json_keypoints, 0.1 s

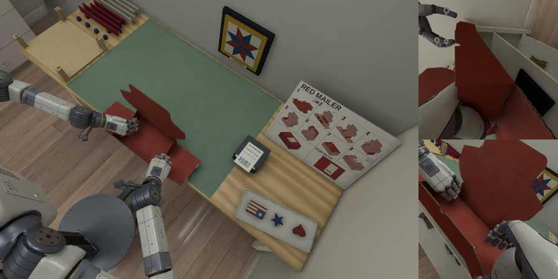R 430 -219 882, 10 17 -98, 91 38 16, 63, tips 15 8 125, 21 86 126, 4 86 126, -13 87 121, -27 87 109. L 532 28 819, 73 -1 -68, 0 100 -1, 0, tips 18 -46 120, 20 -58 125, 4 -56 124, -12 -54 121, -27 -57 109. Base. Camera 313 -511 1837, 34 20 -92, 60 -80 5
{"right": {"points": [417.7, -239.6, 999.9, 391.9, -234.8, 875.6, 467.9, -202.9, 889.1], "thumb": [14.7, 7.8, 125.0], "index": [21.2, 86.4, 126.0], "middle": [3.9, 86.2, 125.5], "ring": [-12.8, 86.7, 121.5], "little": [-26.9, 87.4, 109.5]}, "left": {"points": [443.7, 29.2, 900.4, 531.8, 38.4, 818.9, 531.8, 18.4, 819.1], "thumb": [18.0, -46.2, 120.0], "index": [20.4, -57.7, 124.7], "middle": [4.1, -56.2, 123.9], "ring": [-11.8, -54.0, 121.3], "little": [-27.0, -56.8, 108.7]}, "base": [0.0, 0.0, 0.000]}

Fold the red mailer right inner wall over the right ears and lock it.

{"right": {"points": [439.6, -228.6, 967.6, 396.1, -236.0, 848.1, 479.5, -214.5, 847.4], "thumb": [14.8, 6.1, 124.0], "index": [21.1, 87.4, 126.0], "middle": [4.0, 87.5, 125.5], "ring": [-12.7, 87.9, 121.4], "little": [-27.1, 89.8, 108.6]}, "left": {"points": [445.2, 32.5, 884.2, 534.8, 43.1, 804.4, 535.0, 23.1, 804.5], "thumb": [19.1, -65.9, 110.1], "index": [20.0, -42.7, 118.0], "middle": [4.4, -50.7, 121.3], "ring": [-11.5, -50.9, 120.0], "little": [-27.8, -57.1, 109.6]}}
